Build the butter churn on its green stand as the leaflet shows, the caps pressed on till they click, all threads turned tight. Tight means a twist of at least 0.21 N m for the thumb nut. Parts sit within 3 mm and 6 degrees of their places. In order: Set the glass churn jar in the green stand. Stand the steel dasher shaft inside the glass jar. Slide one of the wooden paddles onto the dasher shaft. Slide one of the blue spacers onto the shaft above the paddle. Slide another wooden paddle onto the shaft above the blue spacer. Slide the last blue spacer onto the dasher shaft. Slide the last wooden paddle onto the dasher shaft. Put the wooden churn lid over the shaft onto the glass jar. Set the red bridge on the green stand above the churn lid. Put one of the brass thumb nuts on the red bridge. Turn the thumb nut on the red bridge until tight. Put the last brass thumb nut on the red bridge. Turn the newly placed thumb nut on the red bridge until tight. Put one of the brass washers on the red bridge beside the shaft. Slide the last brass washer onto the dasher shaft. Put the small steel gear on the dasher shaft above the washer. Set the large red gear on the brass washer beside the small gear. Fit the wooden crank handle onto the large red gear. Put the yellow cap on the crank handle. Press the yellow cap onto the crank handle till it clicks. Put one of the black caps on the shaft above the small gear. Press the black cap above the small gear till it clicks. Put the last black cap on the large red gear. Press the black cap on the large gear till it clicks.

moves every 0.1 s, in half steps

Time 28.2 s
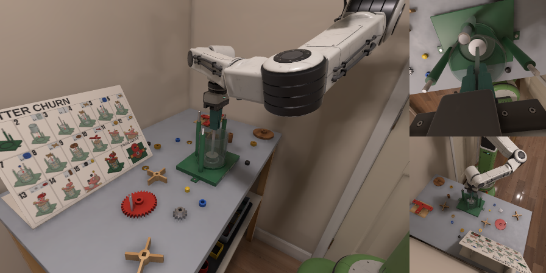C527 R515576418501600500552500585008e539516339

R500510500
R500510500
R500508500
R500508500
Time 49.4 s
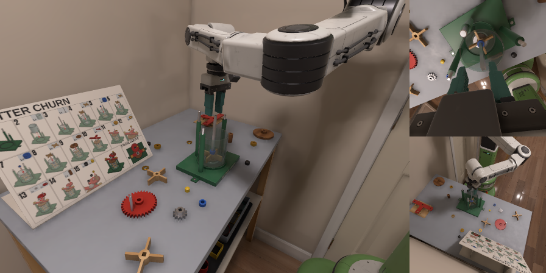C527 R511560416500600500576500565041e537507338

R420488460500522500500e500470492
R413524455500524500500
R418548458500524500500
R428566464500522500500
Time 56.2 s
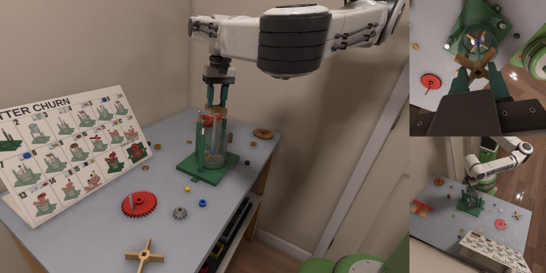C527 R514556419500600500597500523035e534500339

R503510496
R501510496
R500510498
R500510500
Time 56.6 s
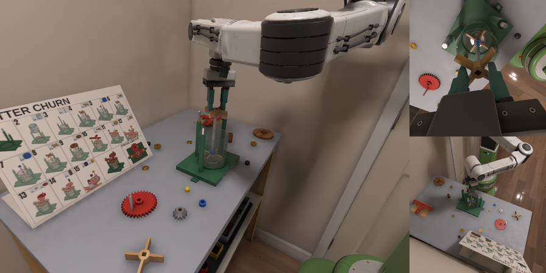C527 R515559418500600500597500524035e535501338

R500512500
R500508500
hold
R500500500
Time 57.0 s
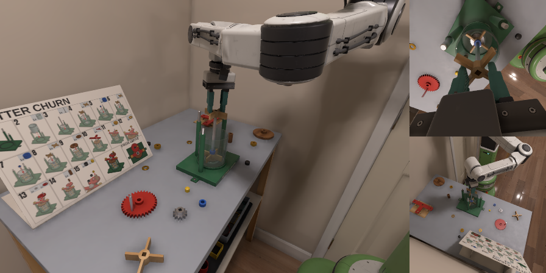C527 R515560418500600500597500523035e535502338

hold
hold
R500516500
R500534500
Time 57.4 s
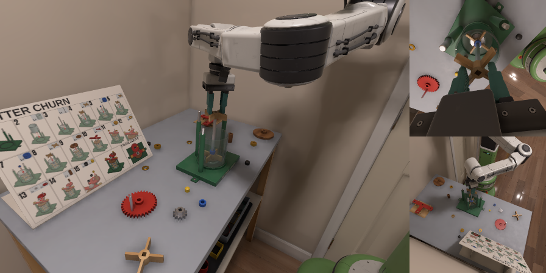C527 R514563418500600500597500524035e535503338

R502554500
R502566500
R500570500e507532503
R500568500
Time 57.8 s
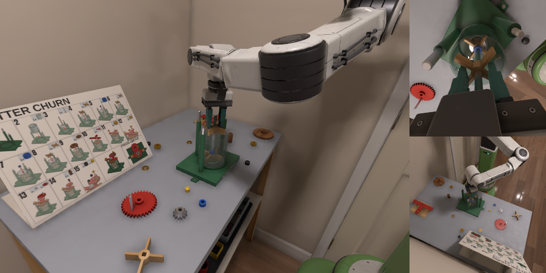C527 R514577418500600500597500524035e537510339

R502556500
R500540500500500500510
R500520500
hold
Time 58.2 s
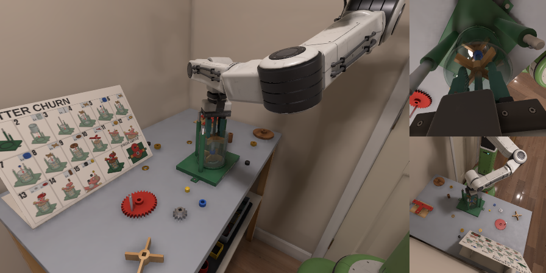C527 R515584418500600500597500523035e538515340

hold
hold
hold
hold
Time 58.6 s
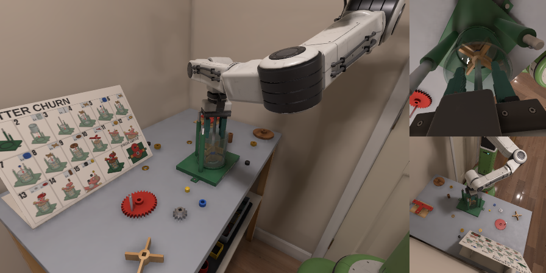C527 R515584418500600500597500523045e538515340

hold
R500482498
R501460494500498500493
R506438477500494500500
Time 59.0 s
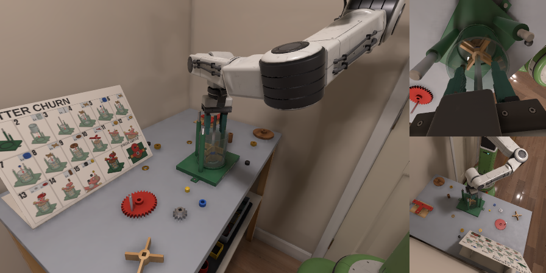C527 R515578417500600500597500524045e538513339

R510426459500488500500
R514426438500484500500
R517440424500480500500e554456439
R513480413500476498500
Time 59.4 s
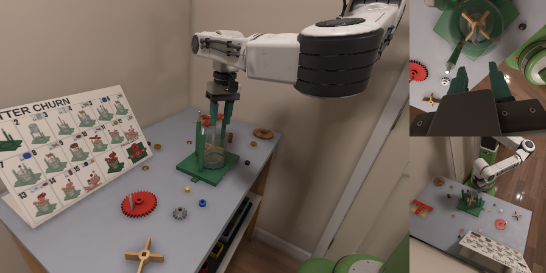C527 R518565403500600500593500537038e546504328

R503520411500476498500
R493554419500478500500
R489574429498480500500
R484582434498482500500
